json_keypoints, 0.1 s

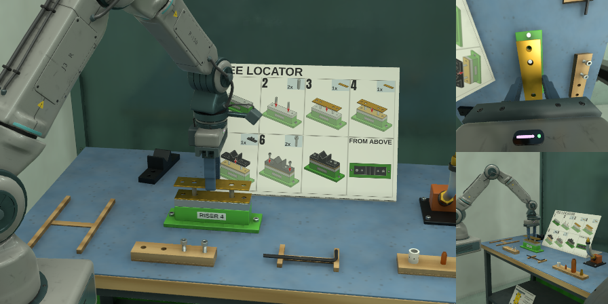R 487 -297 102, 0 0 -100, -100 9 0, 41. Base. Camera -792 -426 716, 92 7 -40, 7 -100 -1
{"arm": {"points": [487.0, -296.3, 221.5, 517.6, -299.3, 101.5, 456.3, -294.0, 101.5]}, "base": [0.0, 0.0, 0.000]}

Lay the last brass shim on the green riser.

{"arm": {"points": [487.2, -296.4, 217.0, 512.8, -298.9, 97.0, 461.4, -294.5, 97.1]}, "base": [0.1, 0.0, 0.000]}
